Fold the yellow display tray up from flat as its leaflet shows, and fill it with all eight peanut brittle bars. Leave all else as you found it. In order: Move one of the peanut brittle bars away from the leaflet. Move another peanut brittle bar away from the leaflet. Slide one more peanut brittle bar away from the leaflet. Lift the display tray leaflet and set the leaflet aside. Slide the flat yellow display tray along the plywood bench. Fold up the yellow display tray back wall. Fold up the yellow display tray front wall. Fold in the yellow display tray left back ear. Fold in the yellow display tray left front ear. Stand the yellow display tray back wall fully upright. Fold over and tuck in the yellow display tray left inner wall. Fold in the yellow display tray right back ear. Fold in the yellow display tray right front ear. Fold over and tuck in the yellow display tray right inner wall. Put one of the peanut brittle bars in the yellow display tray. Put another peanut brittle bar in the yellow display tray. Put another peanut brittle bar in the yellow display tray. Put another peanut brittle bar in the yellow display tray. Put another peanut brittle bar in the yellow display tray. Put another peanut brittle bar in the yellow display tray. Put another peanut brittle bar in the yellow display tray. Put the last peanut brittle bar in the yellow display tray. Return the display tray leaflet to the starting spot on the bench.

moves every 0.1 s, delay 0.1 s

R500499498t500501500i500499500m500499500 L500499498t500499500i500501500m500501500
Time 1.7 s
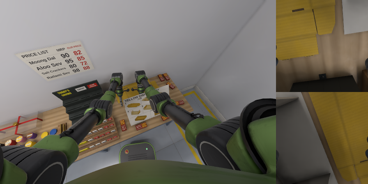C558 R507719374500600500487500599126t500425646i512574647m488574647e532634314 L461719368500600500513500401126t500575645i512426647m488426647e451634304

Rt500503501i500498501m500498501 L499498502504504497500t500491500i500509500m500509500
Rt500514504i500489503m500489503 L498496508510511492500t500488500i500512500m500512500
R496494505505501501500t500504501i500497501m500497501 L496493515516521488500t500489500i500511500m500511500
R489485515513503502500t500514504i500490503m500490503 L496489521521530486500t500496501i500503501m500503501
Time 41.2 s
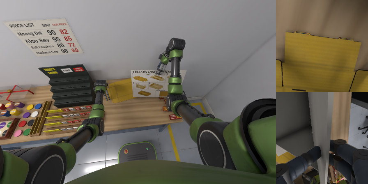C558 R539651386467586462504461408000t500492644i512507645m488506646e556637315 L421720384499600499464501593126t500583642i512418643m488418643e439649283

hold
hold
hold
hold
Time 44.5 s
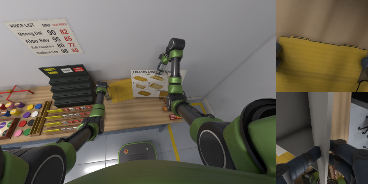C558 R539651387467586462504461408000t500492644i512506645m488506646e556637315 L420726384497600499462500592119t500568645i512432647m488430646e439648285

L503502489499501500500t500489502i500508502m500510503
L506502480499502500500t500490502i500509502m500511503
L509503473499503500500t500490501m500510502
L510503469500503500500
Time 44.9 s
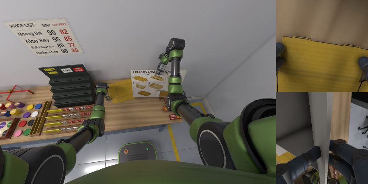C558 R539651387467586462504461408000t500492644i512506645m488506646e556637315 L422726381497600499463500593111t500564646i512437648m488434647e439649282

L510503466500504500500i500506501
L510503465500504500500t500491502
L510503463500504500500
L510503462500504500500
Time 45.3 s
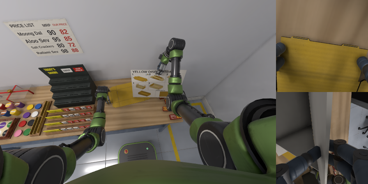C558 R539651387467586462504461408000t500492644i512506645m488506646e556637315 L425725371497600499467500594107t500562646i512439648m488436647e441654271

L510503461500504500500
L509503463500504500500
L507503472
hold
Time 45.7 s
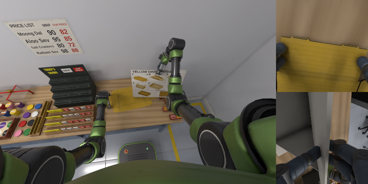C558 R539651387467586462504461408000t500492644i512506645m488506646e556637315 L428725360497600499471500596107t500562647i512439648m488436647e443658259

hold
hold
hold
hold
